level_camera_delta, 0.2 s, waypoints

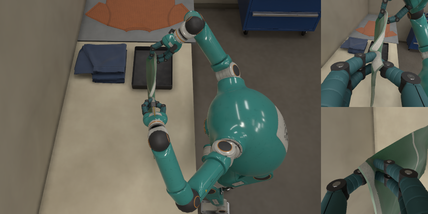R -32 1128 1071, -71 70 -9, 70 71 -1, 0, tips 0 -10 147, 12 6 148, -12 5 147. L -32 1129 827, -12 35 93, 99 -1 12, 0, tips 0 8 146, 12 -5 147, -12 -6 148. Base. Camera 1651, 0 81 58, 100 0 0

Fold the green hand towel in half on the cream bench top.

R500500500t500517492i500485493m500489495 L500500500t500484493i500510496m500513494 B500500500
